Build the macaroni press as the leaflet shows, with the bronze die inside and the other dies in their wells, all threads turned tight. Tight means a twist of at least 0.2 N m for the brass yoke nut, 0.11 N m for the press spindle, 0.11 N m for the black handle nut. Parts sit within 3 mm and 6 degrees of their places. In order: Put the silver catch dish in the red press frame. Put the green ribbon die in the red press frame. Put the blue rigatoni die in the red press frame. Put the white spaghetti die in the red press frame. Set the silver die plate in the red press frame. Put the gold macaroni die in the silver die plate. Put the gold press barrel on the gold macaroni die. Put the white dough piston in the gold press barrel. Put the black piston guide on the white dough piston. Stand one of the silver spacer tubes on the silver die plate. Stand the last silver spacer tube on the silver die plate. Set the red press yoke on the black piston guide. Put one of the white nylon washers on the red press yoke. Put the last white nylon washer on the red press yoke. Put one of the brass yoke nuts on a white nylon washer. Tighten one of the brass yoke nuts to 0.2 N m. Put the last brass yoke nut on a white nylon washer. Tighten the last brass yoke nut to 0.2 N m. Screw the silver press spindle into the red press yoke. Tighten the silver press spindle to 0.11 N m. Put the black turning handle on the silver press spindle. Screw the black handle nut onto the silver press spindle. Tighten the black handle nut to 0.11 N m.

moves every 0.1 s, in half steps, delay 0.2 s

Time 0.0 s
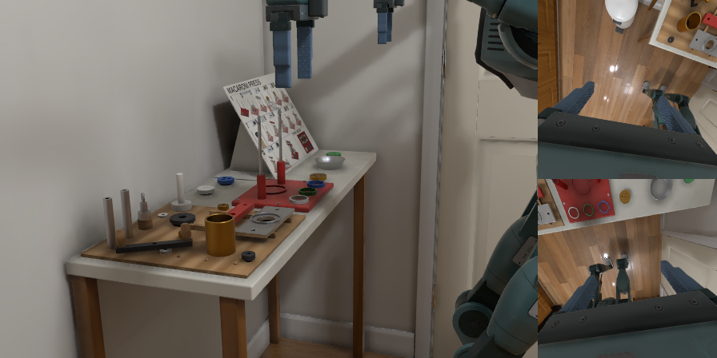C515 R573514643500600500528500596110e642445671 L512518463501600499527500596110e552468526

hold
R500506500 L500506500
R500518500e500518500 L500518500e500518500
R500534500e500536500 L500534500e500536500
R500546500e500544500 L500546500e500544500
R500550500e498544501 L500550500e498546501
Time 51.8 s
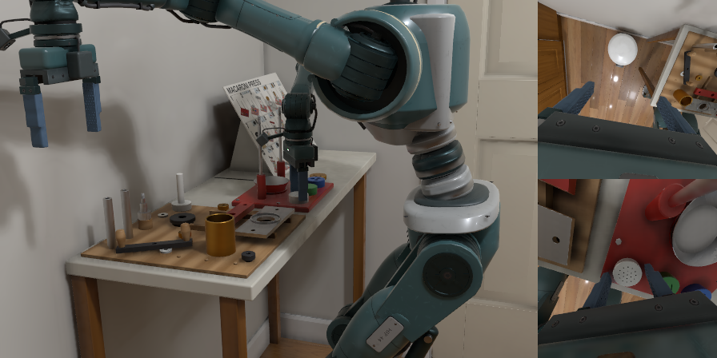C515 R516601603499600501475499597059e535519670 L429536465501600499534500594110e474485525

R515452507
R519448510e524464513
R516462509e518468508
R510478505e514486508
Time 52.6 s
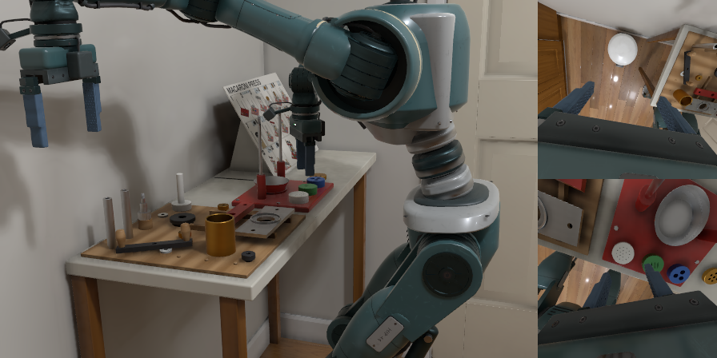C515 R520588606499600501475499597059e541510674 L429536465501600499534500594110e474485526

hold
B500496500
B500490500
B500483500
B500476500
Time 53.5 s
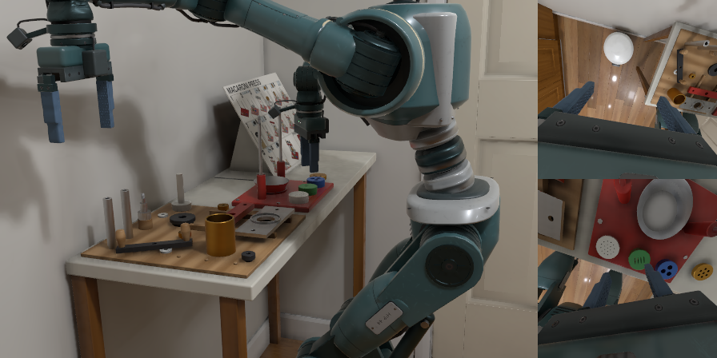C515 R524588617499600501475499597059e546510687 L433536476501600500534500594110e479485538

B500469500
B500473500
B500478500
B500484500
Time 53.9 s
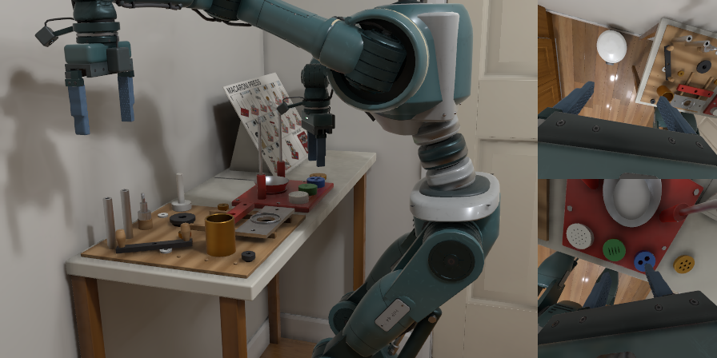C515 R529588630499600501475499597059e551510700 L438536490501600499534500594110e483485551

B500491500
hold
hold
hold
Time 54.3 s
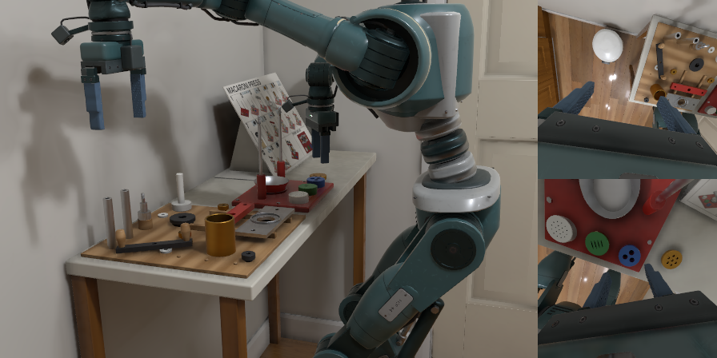C515 R531588636499600501475499597059e553510704 L440536496501600499534501594110e485485556

hold
hold
hold
hold
L503500497499500498500
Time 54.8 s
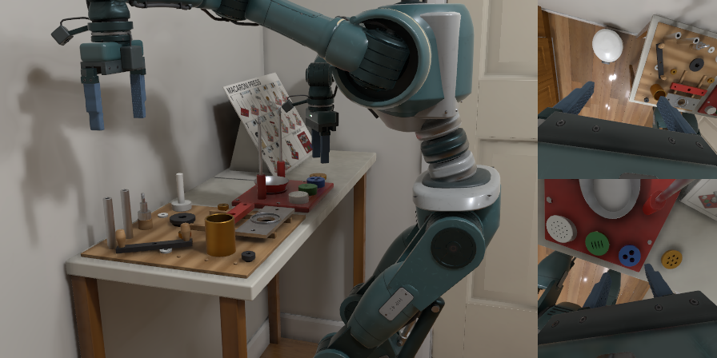C515 R531588636499600501475499597059e553510704 L440536495501600499534500594110e485485556

L517500489495498493500
L538498475489494487500
L561494463483490478500e500506506
L584486452478486470500e498510507
L606474446472482464500e498514511
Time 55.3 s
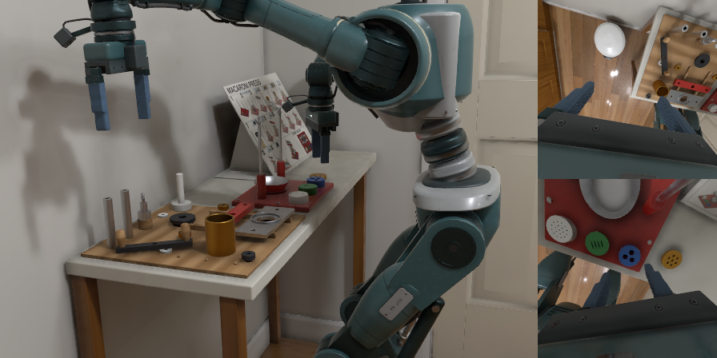C515 R531588636499600501475499597059e553510704 L446536492508599494531503595110e485486557

L624462448469480456500e499516513
L636446454467476450500e499520513
L643430466468472448500e496524512
L645414483469470445500e497524516
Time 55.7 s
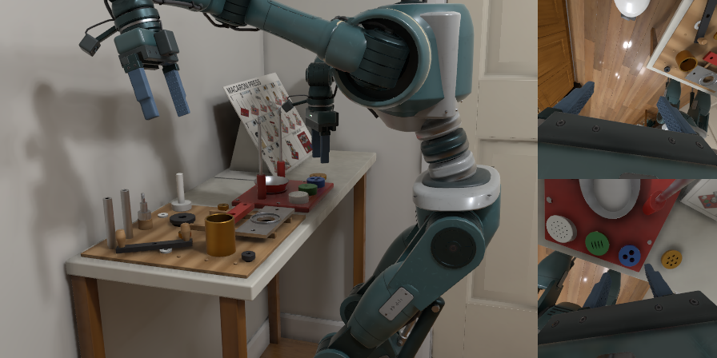C515 R531588636499600501475499597059e553510704 L471529480538589477521516597110e485489559

L640404499469468445500e499522515
L628402517472468447500e499524515
L614402532475466450500e499524513
L599406542479468454500e500522513
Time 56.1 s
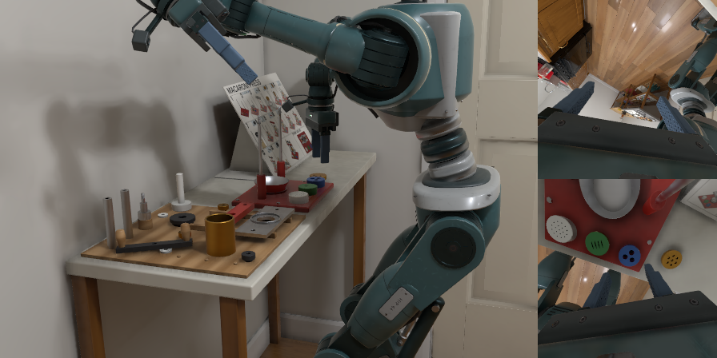C515 R531588636499600501475499597059e553510704 L502510478575561473508533594110e485494563

L579418545483472459500e500522511
L559432544488476466500e499520509
L544446539490480474500e500512506
L530462529493484481500e500510504
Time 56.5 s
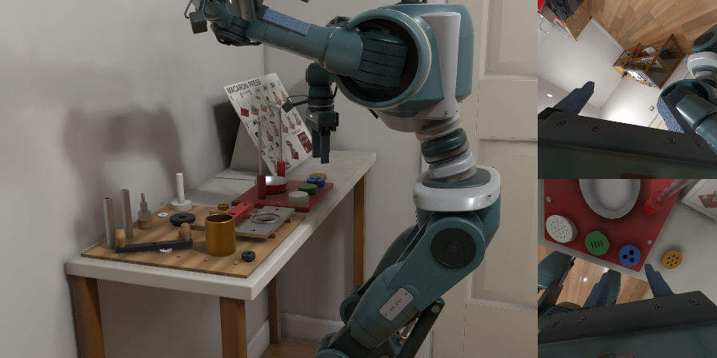C515 R531588636499600501475499597059e553510704 L520492486593533484500544590110e485497565

L515478518496490489500e498508501
hold
hold
hold
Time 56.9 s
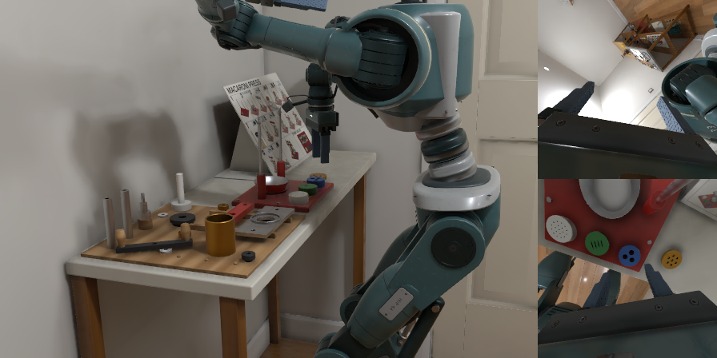C515 R531588636499600501475499597059e553510704 L527483493598518494496549587110e485500566

hold
hold
Le486532486
L502500499e472572472
Le471586462
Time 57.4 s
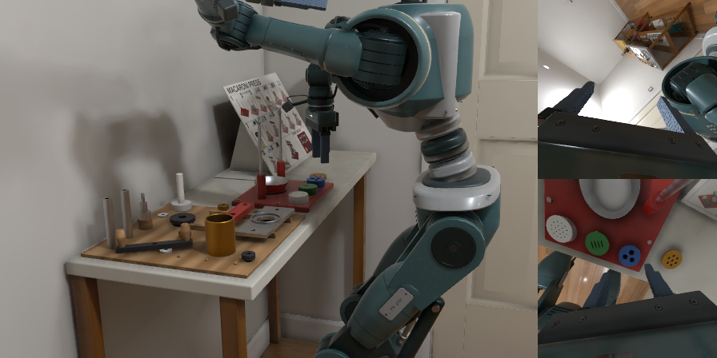C515 R531588636499600501475499597059e553510704 L527484493598518494496549587110e483502565

Re500500500 Le476582453
Le480578446
Le484576440
L499498498e489574429
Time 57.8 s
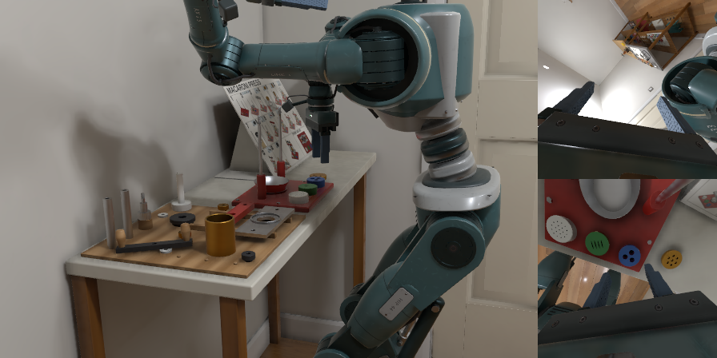C515 R531588636499600501475499597059e553510704 L527484493598518494496549587110e478521555

Le494570421
Le500562419
Le505558417
Le512550410
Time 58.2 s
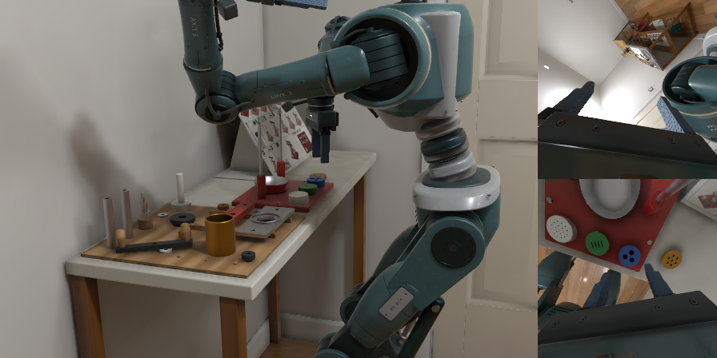C515 R531588636499600501475499597059e553510704 L527484493598518494496549587110e476536538

L502498499e517542406
Le521532407
Le516518439
hold
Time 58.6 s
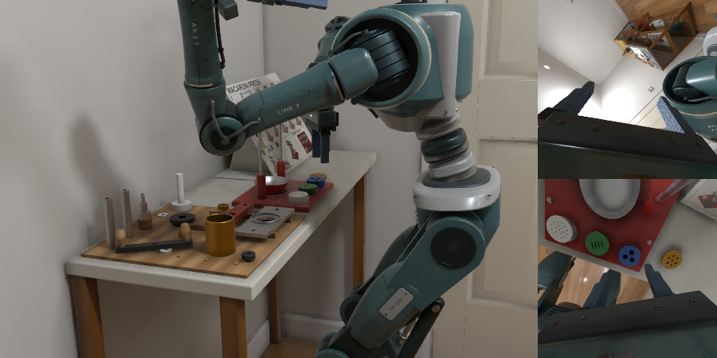C515 R531588636499600501475499597059e553510704 L527484493598518494496549587110e480545518

hold
hold
hold
L501500502
L501498508
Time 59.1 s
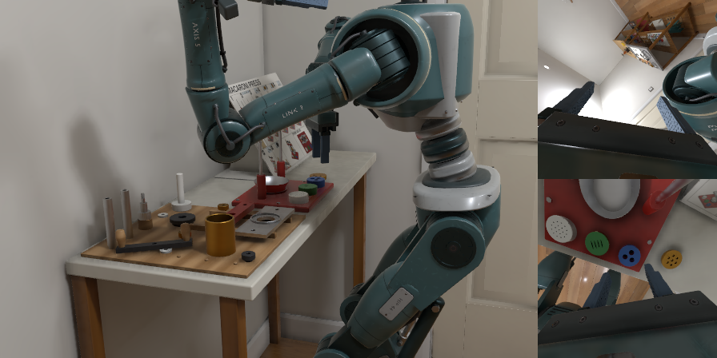C515 R531588636499600501475499597059e553510704 L527484493598519494496549587110e481546515

L502494518502496499500e500500496
L506490534504492499500e501498491
L509488552506488500500e500496489
L510486569510484503500e500492487
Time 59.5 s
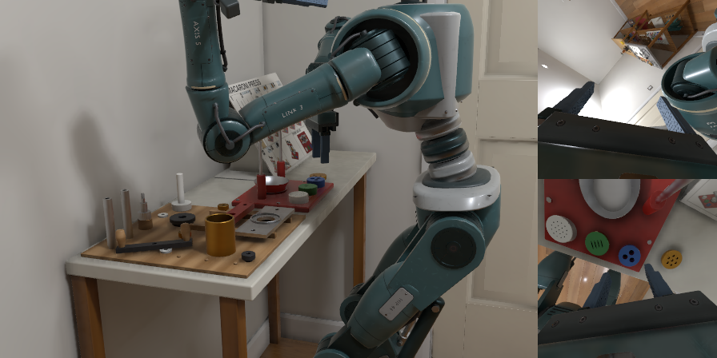C515 R531588636499600501475499597059e553510704 L528482497598518497494548588110e481546514

L510490584513482506500e500490483
L509498599514480508500e501492485
L504508609514476514500e501488478
L501520617516476520500e502486476
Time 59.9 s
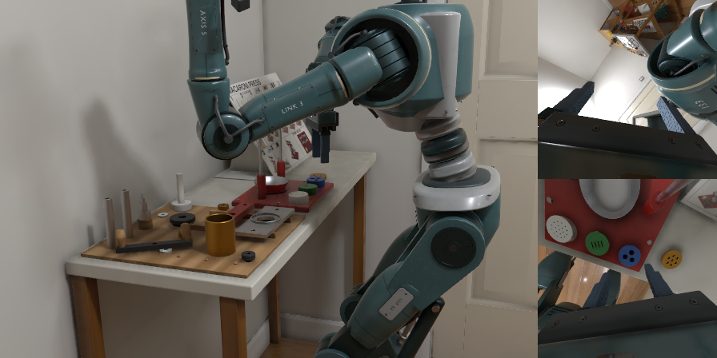C515 R531588636499600501475499597059e553510704 L530481516597522511481540590110e481544512

L496536621518476525500e502488478
L488554624519478534500e503486473
L480570618517482541500e504484471
L472586608515488548500e504484471
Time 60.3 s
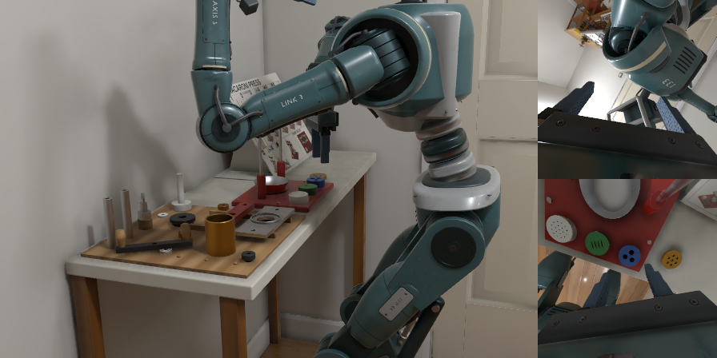C515 R531588636499600501475499597059e553510704 L529489542588538530460522589110e481541507

L464598594513494553500e506484470
L459610579512500555500e509486471
L454616560509508559500e510486469
L449618540503516561500e508484469
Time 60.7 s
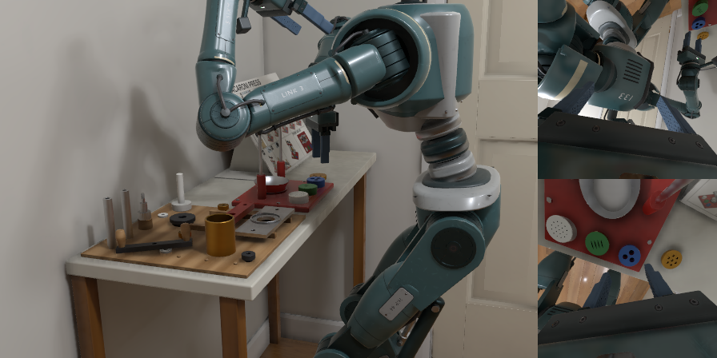C515 R531588636499600501475499597059e553510704 L521510563567564538454495588110e482538501

L449616523499524560500e508484469
L448612509496530557500e509486473
L449602495493532551500e511490472
L454592485491534546500e512488474
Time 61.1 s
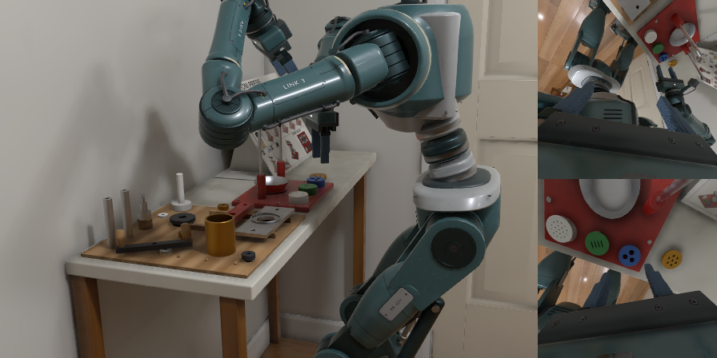C515 R531588636499600501475499597059e553510704 L510535569539588528476480595110e484535495

L460580479487536541500e509488478
L462570473485536535500e508490482
L469558473487534528500e509492484
L475546473487532524500e507494485
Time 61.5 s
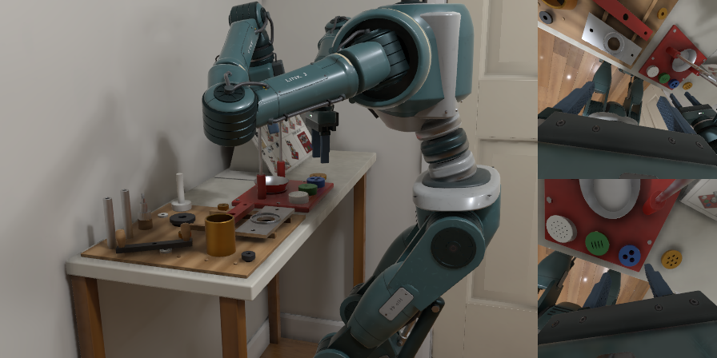C515 R531588636499600501475499597059e553510704 L501554564516598512509486599110e486533490

L481536477490526519500e507494489
L485528482490520514500e505496490
L488518485493514511500
L493510492496510506500
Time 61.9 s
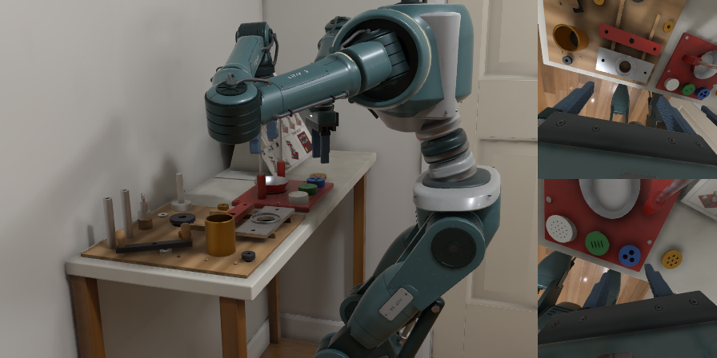C515 R531588636499600501475499597059e553510704 L496562559503600502531497595110e488531487

L499504496
hold
hold
R502498512500504500500 L501510502500500500474e500498496
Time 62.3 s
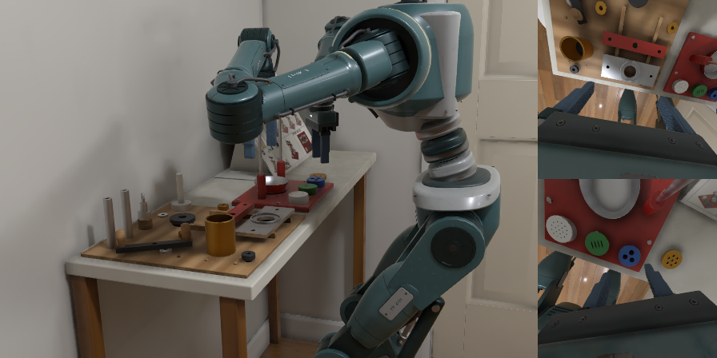C515 R531588636499600501475499597059e553510704 L496564558500600500535500594110e488531486

R505494526500508500500 L501524504e502494493
R512488549500514500500 L502542506e504502494
R516484571500520500500 L502562506500498500500e509518495
R519480587500524500500 L503580508e511532496
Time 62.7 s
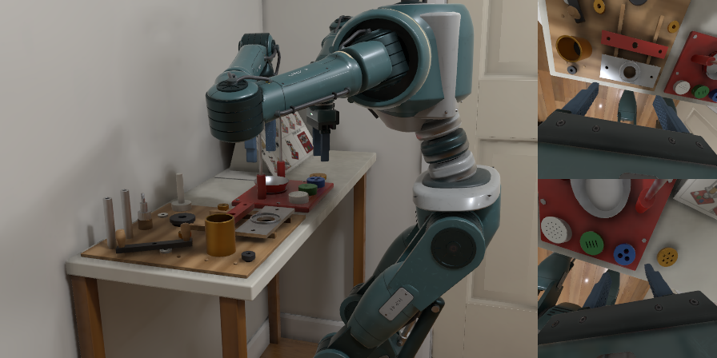C515 R533586642499600501481499598059e561509708 L496569558500600500535500594086e489531486

R524476593500526500500 L503588508
R527476595500528500500 L505582507501500502500
R527478597502528499500 L504572505
R529478596501528497500 L503550501
